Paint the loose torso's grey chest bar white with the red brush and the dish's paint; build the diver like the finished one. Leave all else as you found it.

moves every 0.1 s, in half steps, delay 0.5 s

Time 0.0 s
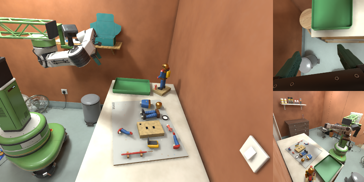C532 R428616547543587523516518403094e421574454

hold
R500494500
R500482500e500482500
R500466500e500466500
R500452500e500454500
R500446500e498450501
R500446500e498450501
R499452498e500454500
R500456500e500456500
R498458501e500458500
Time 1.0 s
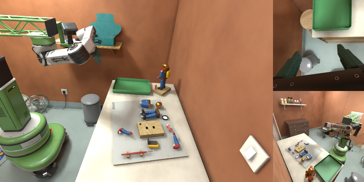C532 R428611547543587523516518403094e421571454

R498462501e500460500
R500468500e502466499
R500482500e502476499
Re502490499
hold
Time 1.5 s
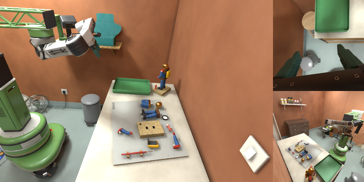C532 R428598547543588523516518403094e421558454

hold
hold
B503498500
B509495500
B516490500
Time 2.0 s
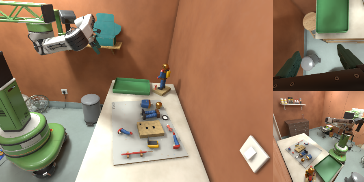C532 R428593547543587523516518403094e421551454

B523485500
B529482500
B533480500
B535478500
B535478500
B533479500
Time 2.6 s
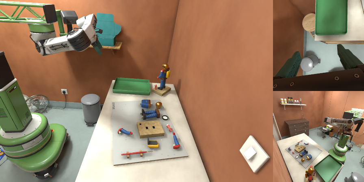C532 R433593545543587523516518403094e425551452

B529482500
B524485500
B517489500
B510494500
hold
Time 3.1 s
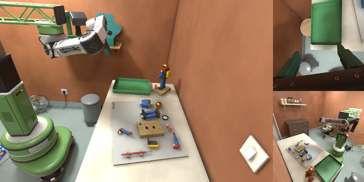C532 R453593535543588523516518403094e444551443

hold
hold
hold
R502484476500500493500
R505470450501498486500
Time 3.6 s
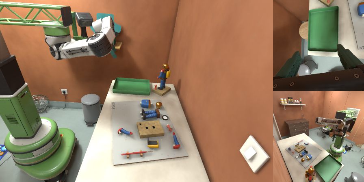C532 R463593530543588523516518403094e456551437

R508462425500498484500
R512462413498498485500
R514462405499498487500
R516464403500500488500
R518466402498500489500
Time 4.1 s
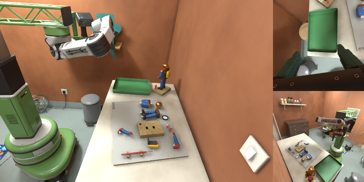C532 R464591527545586523517517403094e455551435

R518466402498500489500
R517468401498500489500
R515470402495500489500e422556454
R515470402495500489500
R518472402498500489500
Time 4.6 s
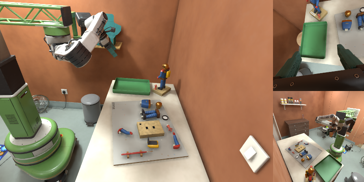C532 R467581504555580523520515403094e436557413

R518474400497500488500
R518474400494500487500
R518478400494502487500
R519482404493502485500
R515492421493502485500
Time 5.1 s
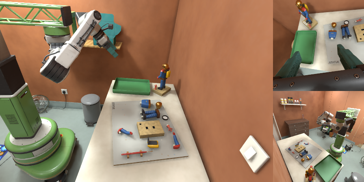C532 R471573478563575522522510403094e414571399

R509498443494502487500
R506502468
R504504488498500497500
hold
hold
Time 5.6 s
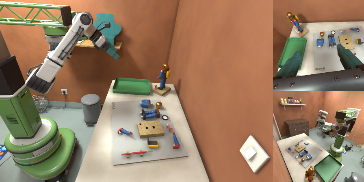C532 R476568452572567518522503403094e397583394

hold
R500518474502502499460
R504538449501502497460
R511558430501502497460
R515570425501502497500
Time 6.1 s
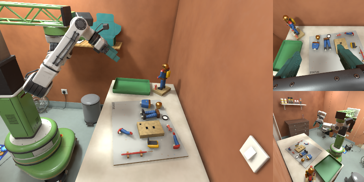C532 R477568446575564517522500402094e392589394

R518576421501502497460
R519576420501502497460
R521576424499502498460
R521576424499502498462
R521578424
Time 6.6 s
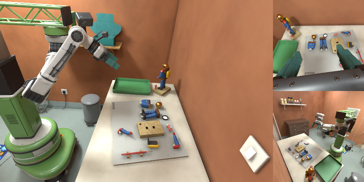C532 R478577435576563516521500402086e387599396

R521578424501502497500
R521578424
R522578425
R523578427499502498500
R523578427
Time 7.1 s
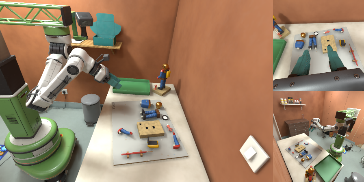C532 R483598414578561515520500402041e380618403

R523580427501502497500
R525580426
R526580428
R526578428499504498500
R527580429
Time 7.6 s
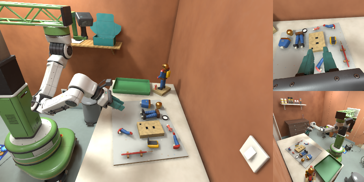C532 R490621393579560515519500402026e379630410

R528578434501502497500
R525566449501502497500
R521548466
R515526482499502498500
R506510491
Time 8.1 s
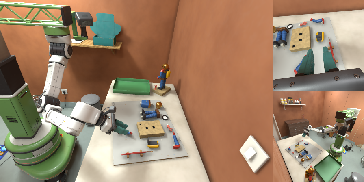C532 R496640375580559514518500402026e384632412

hold
hold
hold
hold
R514514503
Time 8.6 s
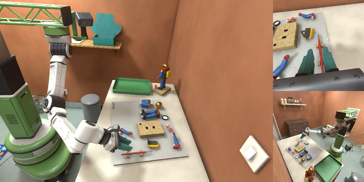C532 R501654366581557514517500401026e392632412

R527530507500502500500
R536542509
R535542507
R532538506
R526534505
R521528504
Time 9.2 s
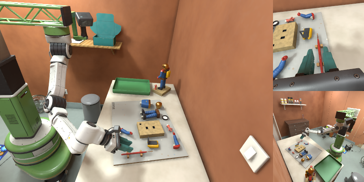C532 R503656366581557513516500401026e393632412

R516522504
R508512502
R503504501
hold
R500498500500500500474
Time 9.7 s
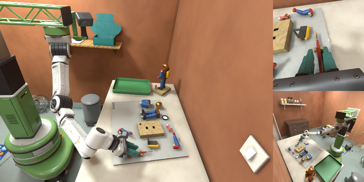C532 R511666367581557513516500401026e401632414

hold
hold
R500500500
hold
hold
hold
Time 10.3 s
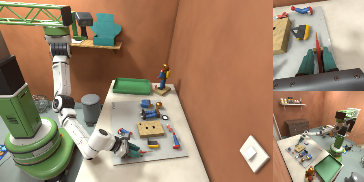C532 R513668368581557513516500401026e404632415

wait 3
R501470502499500503500
R502440508500502507500
R510422524499504517500
R519426547500506526500e502462473
R531434566498506527500
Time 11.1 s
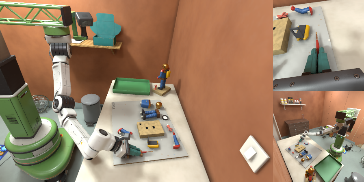C532 R513668367581557513516500401008e404632415

R536448579498506524500
R542460587500504523500
R544470591499504522500
R545476592498504520500
R545482592498506520500
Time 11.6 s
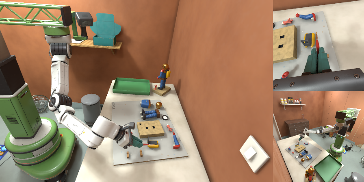C532 R515655373574566510513501401008e402626410

R546486594500506519500
R544490595500504519500
R544496595498504520500
R544500595499504522500
R546506594499506522500
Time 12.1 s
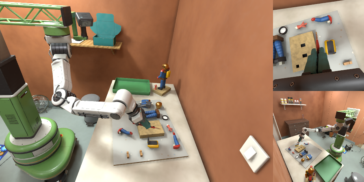C532 R526645395560580506508501400008e412616407

R543514593497506523500
R540526588498506527500
R534536578499506529500
R520542551498506524500
R507540524499504517500
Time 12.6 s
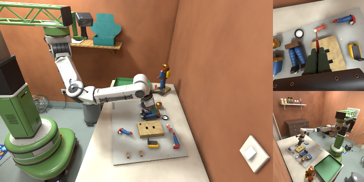C532 R538643419544590503503502400008e431607413

R501526506
R499512503
R498504501500500500500
hold
hold
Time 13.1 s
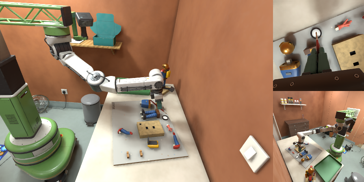C532 R547650440522597500497500400008e452599430

hold
hold
hold
R499504498
R501508497
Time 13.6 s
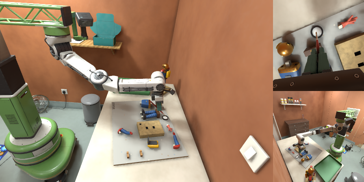C532 R548654441519598500497500400008e454599433

R501510497499500503500
R500508500
R500508500
R499506498
R500504500
R500504500
R500504500
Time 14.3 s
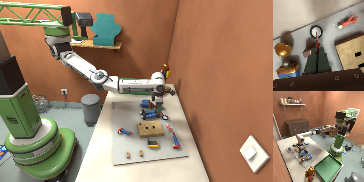C532 R548656440518598499497500400008e455599433

R500504500
R498502501
R500500500
R498500501
hold
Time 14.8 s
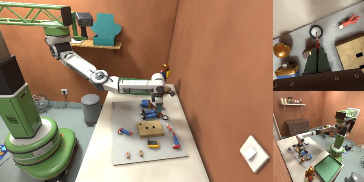C532 R548658440518598499497500400008e455600434

hold
R498500501
hold
hold
R496502500
R495502499
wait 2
R498480501500496500500
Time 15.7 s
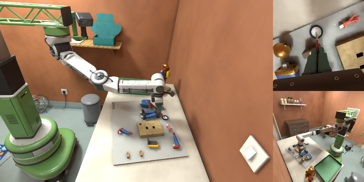C532 R548658441518598499497500400008e455600434

R498462501500490500500
R498460504500478500500
R496476505501468497500
R494484509501464497500
R488484512501464497500
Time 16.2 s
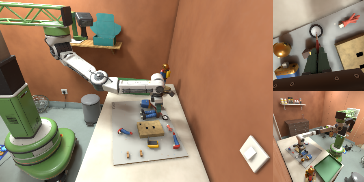C532 R547658441518598499497500400008e454600433

R486484516501464497500
R483484515502464499500
R482484516502464499500
R480484521502462496500
R479486522502462496500
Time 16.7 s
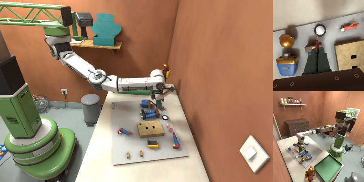C532 R546651441519598503518500402008e453598430

R479486522502464499500
R479486522502464499500
R478486521503464498500
R475488520503464498500
R476490522502464499500
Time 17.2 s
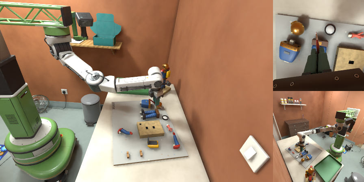C532 R542646446519598511549500413008e450599427

R479492522502464499500
R479494520504464500500
R480496517504464500500
R480498517502464499500
R484500517502464499500e501508506
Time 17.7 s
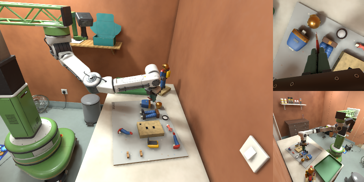C532 R536643452516597518575500434008e447600424

R485504514503464501500
R487508510503464501500
R490510506502464499500
R493514504502472499500
R497518502503482501500
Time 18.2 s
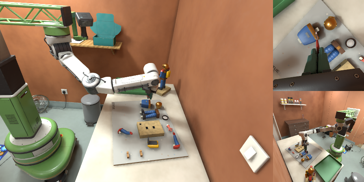C532 R531642457510596525592500462008e446600423

R499516503503490501500
R500510500
R500504500
hold
hold
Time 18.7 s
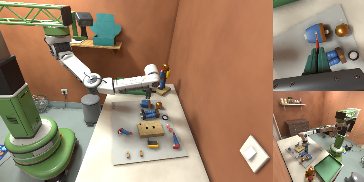C532 R528644459502596529600500492008e447602425

hold
R500504500
R500508500499502498500
R500508500
R499506498
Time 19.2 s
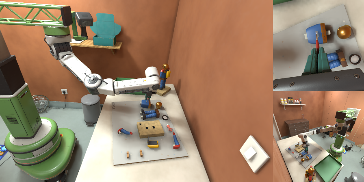C532 R528647460500595530600501496008e448603426

R500506500
R500504500
R500504500
R500504500
R500504500
R500498500
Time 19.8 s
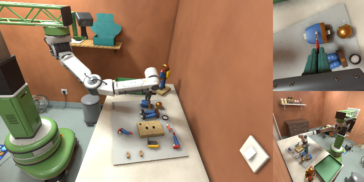C532 R528649460501596529600500495008e447604426

hold
hold
hold
hold
hold
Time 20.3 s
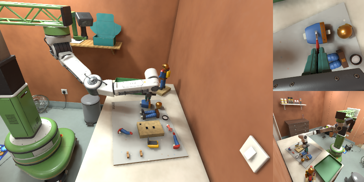C532 R528649459501595530600500495008e447604426

R496500500
R494502501
R497502499
R503500501
R507500500
R509500499498500501500
R504502495
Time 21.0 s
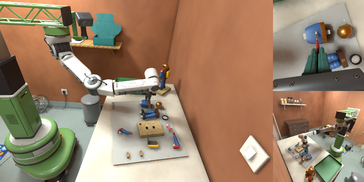C532 R528649460501596529600500495008e447604426

R499502494
R498502492
R499500491
R499500491
R499500491
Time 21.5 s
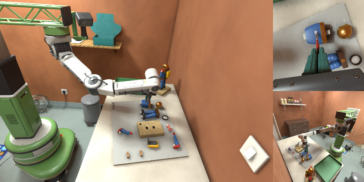C532 R528649460501596530600501496008e448604427

R499500494
R499500494
R499502494
R500502493
R500502493
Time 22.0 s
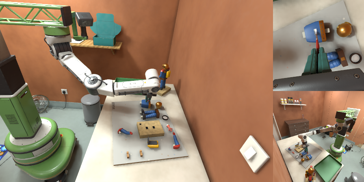C532 R528650458501596530600501495008e447603426

R500500493
R500500493
R500500493
R499500494
R499500494
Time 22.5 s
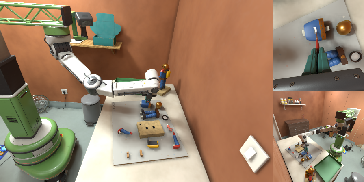C532 R528650456501595530600501495008e447603425

R500496496
R500492500
R497490511
R496494521
R500502526
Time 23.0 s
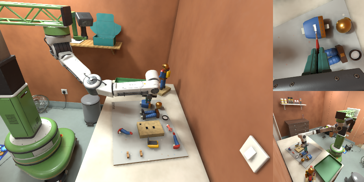C532 R528650454501596529600501495008e447603425

R503506524
R505506516
R501504506
R497502499
R495502499
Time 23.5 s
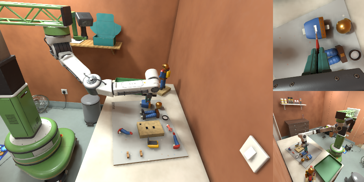C532 R528649456501596529600501495008e447603425

R493502500
R493500500
R496500498
R499500494
R500502493
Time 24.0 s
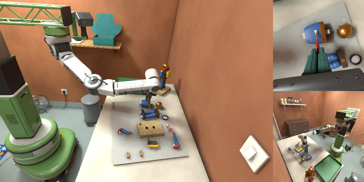C532 R528650459501596529600500495008e447604426

R500502493
R500502493
R499500491
R499500491
R499500494
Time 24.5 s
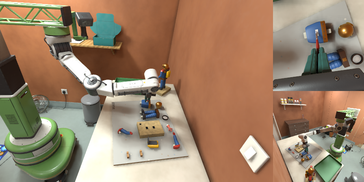C532 R527650458501596530600501495008e446604425

R499500494
R500500493
R500502493
R500502493
R499502491
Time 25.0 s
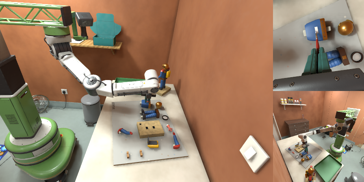C532 R527650457501596530600501495008e446604425

R499500491
R500500493
R499500494
R500494496
R500486500
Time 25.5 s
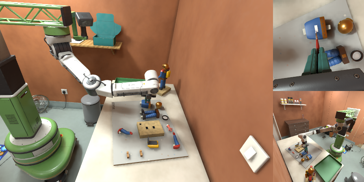C532 R527650455501595530600501496008e446604425

R509480511
R518478517
R520478521
R516482518
R512488512
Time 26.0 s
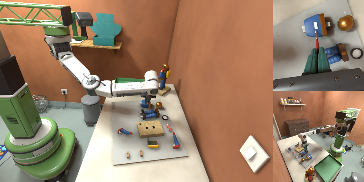C532 R527650453501596529600501495008e446603424

R506494506
hold
R500498500
hold
hold
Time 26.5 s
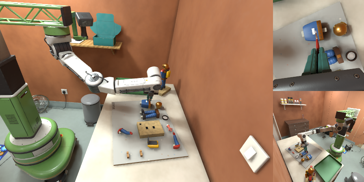C532 R531645457501596529600501495008e450599427

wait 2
R504496495503504498500
R512490488507508496500e497514502
R520482479512516493500e493518500
R526478470514522489500e489522497
R528472454517528485500e483524492
R528472443519532481500e479532489
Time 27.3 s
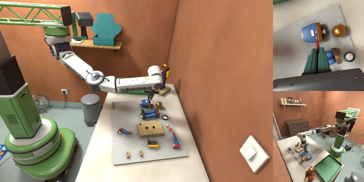C532 R532644457501595530600500494008e450599427

R527472429520536479500e473536486
R521476419518536480500e467540488
R513480414515536479500e468540487
R508486420512532481500e469538491
R503492432508528486500e473532493
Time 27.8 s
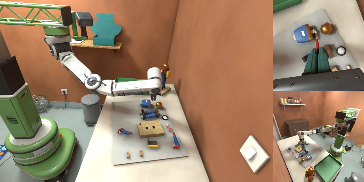C532 R538639449516591539597493476008e448603427

R500496453505520490500e482524497
R499498475
R499498491
hold
hold
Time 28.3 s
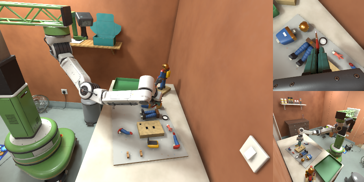C532 R542634429544579542583482447008e440613424

hold
R499500498500502500500
R498500489502506499500
R495500468504512500500e495508499
R489504443509520499500e491512496
R482510420513528499500e485518498
R471516398515536498500e475526497
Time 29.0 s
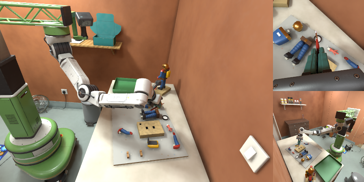C532 R541634424550577540578480441008e438616423

R460526384517542497500e468534498
R448536377518546496500e462542500
R437544374517548494500e457548503
R431550383515546493500e458550507
R429552396513540494500e461546512
